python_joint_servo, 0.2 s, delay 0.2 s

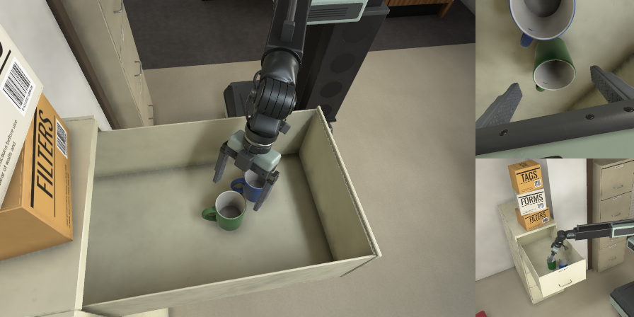R joints -69 245 -10 -70 26, 400 780 139, 28 26 -92, -69 72 0, 110. Torso joints 629. Camera 483 1083 791, -13 -51 -85, -98 17 5
arm.servo_j([-1.197, 0.245, -0.174, -1.219, 0.462])
arm.gripper.move(0.110)
torso.move(0.629)

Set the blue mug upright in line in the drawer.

arm.servo_j([-1.198, 0.253, -0.040, -1.485, 0.426])
